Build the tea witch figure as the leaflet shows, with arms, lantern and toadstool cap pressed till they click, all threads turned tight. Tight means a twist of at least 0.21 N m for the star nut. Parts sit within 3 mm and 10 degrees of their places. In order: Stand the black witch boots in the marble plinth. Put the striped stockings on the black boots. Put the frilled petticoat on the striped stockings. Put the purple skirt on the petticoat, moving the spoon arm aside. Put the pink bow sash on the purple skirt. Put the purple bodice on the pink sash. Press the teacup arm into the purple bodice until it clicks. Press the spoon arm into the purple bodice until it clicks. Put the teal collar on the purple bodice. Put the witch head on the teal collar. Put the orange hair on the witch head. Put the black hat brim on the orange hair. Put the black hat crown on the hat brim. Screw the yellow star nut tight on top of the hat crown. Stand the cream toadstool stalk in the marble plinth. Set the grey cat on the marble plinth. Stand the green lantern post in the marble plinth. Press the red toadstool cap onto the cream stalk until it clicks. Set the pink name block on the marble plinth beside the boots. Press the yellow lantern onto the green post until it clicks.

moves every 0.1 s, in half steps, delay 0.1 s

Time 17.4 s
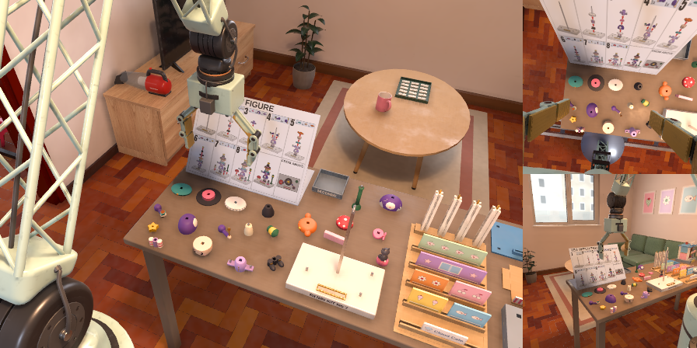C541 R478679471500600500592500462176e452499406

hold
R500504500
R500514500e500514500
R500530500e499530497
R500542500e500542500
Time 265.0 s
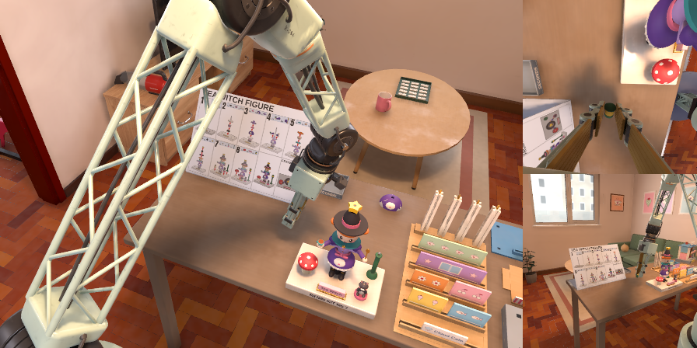C541 R531716449481598510455500411027e494540391

R553468500492448477500
R553468500495448476500
R553468500498448476500
R551468499498450476500
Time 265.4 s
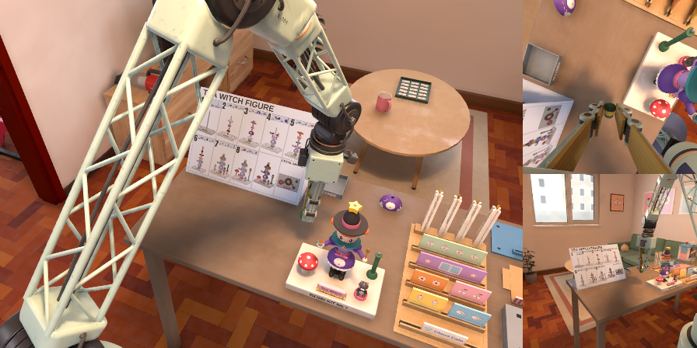C541 R543709449495600501493501400027e490538392

R551466499500448477500
R553466500502448476500
R553468500507448476500
R553466500508448477500
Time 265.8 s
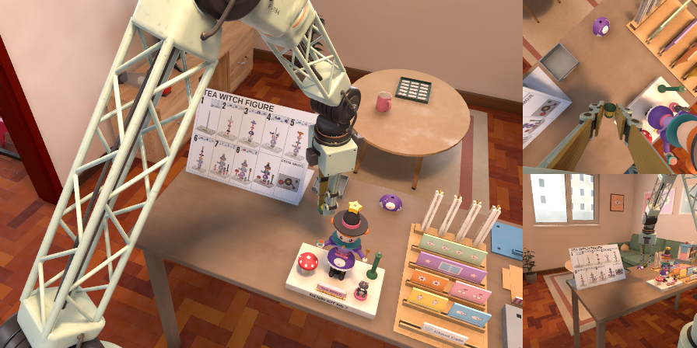C541 R553702449508600502527500404027e486535389

R549466498509452480500
R548470500510454483500
R543474502512458484500
R537478500511464488500
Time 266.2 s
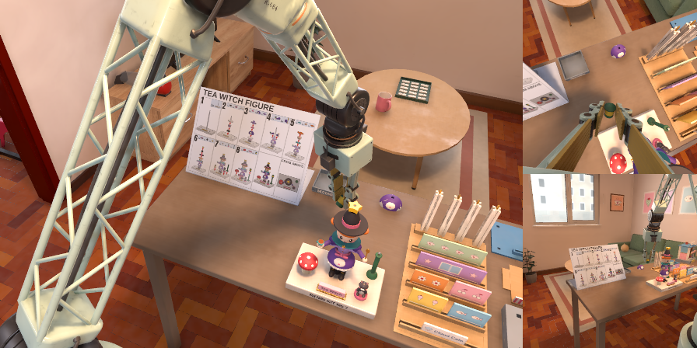C541 R565695449519597516564500423027e484531382

R532478497510468490500
R531478499510470490500
R528480500511472493500
R528484500510472494500
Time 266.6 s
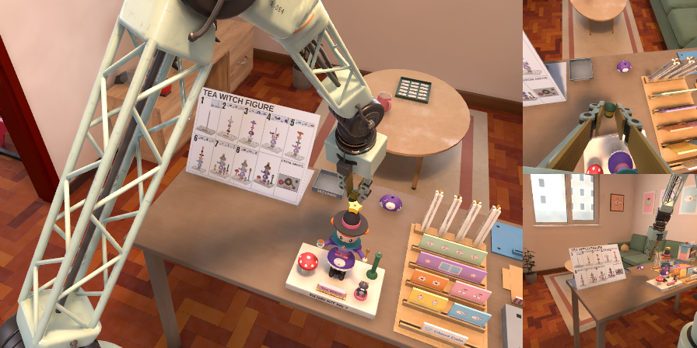C541 R571691449521594526579499438027e485529375

R528484500512472495500
R526484499512472495500
R524486495512470495500
R520490493512470495500
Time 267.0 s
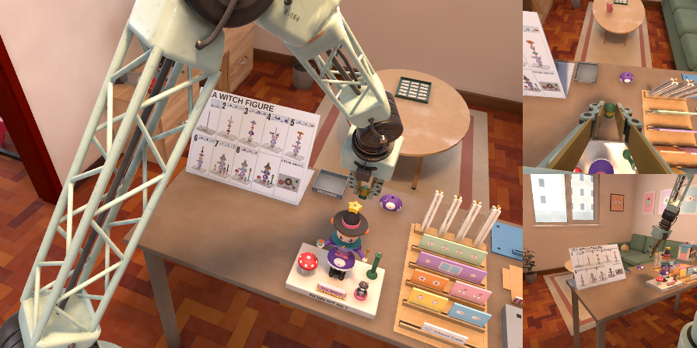C541 R577687448518591537590500456027e489529370

R522490490514470496500
R521490487515466497500
R523492483518460497500
R523498476520456498500
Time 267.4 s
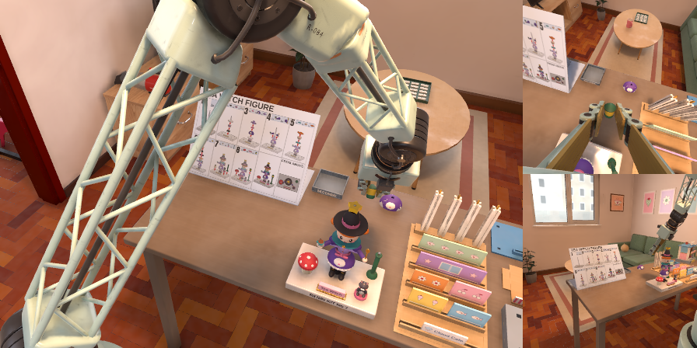C541 R582685446510586550598499482027e496531365

R520502470522452501500
R515508462523448504500
R508514454522446506500
R504520449523448508500
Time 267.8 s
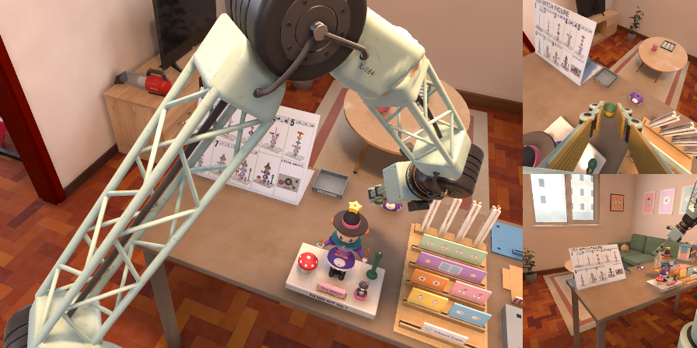C541 R586685439489578562598499518027e510538359

R501522445522448510500
R501526445520446514500
R500524444519446515500
R500526444518446517500
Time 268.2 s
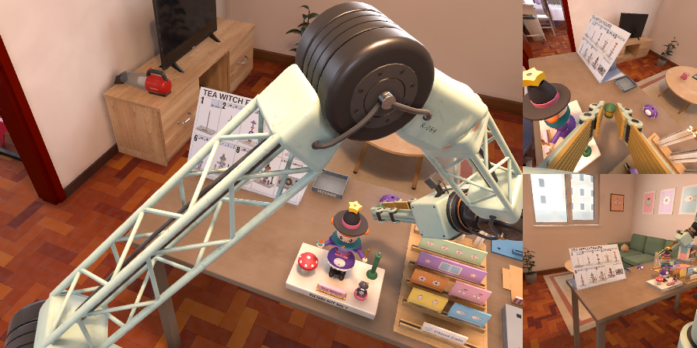C541 R586689427461567563584499554027e530553353

R498526443515446518500
R499526446514446520500
R499524446511446520500
R499522453507454520500
